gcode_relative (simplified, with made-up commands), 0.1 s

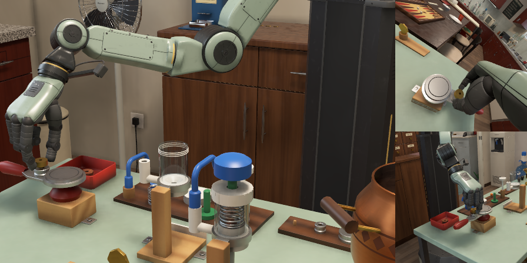R 733 -188 118, 0 0 -100, 97 22 1, 16, tips 20 32 149, 21 81 151, 8 53 85, -14 50 75. Camera 1268 853 563, -65 -69 -33, -73 69 0

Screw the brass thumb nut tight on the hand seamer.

G91 G1 X0.0 Y0.0 Z0.0 A0.0 B0.0 C0.0 S9.8
M100 (thumb) -6.5 3.7 0.1
M100 (index) 5.5 -3.9 0.1
